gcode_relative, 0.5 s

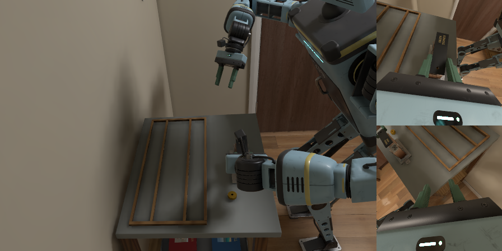R 460 -96 128, 37 54 -75, 82 -58 -2, 46. L 457 269 88, -10 -83 -54, -99 13 -2, 35. Base. Camera 607 932 754, 1 -78 -62, -99 6 -9

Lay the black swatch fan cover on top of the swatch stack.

T2 G91 G1 X0.1 Y-0.4 Z-11.8 A0.0 B-0.3 C0.0 S0.0
